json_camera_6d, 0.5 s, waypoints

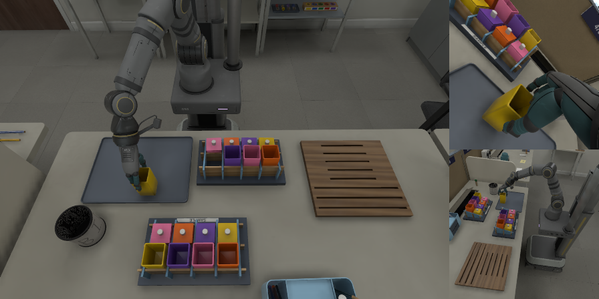R -241 79 678, 1 55 84, 1 84 -55, 41, tips 13 3 104, 12 76 105, 6 36 62. Base. Camera 694, -1 -55 -83
{"arm": {"position": [-0.241, 0.079, 0.678], "rotation": [1.000, -0.015, -0.003, 0.010, 0.837, -0.548], "gripper": 0.041, "thumb": [0.013, 0.003, 0.104], "index": [0.012, 0.076, 0.105], "middle": [0.006, 0.036, 0.062]}, "base": [0.000, 0.000, 0.000]}

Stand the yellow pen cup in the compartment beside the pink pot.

{"arm": {"position": [-0.241, 0.079, 0.679], "rotation": [1.000, -0.014, -0.003, 0.010, 0.836, -0.549], "gripper": 0.032, "thumb": [0.013, 0.009, 0.104], "index": [0.012, 0.068, 0.105], "middle": [0.006, 0.037, 0.062]}, "base": [0.000, 0.000, 0.000]}
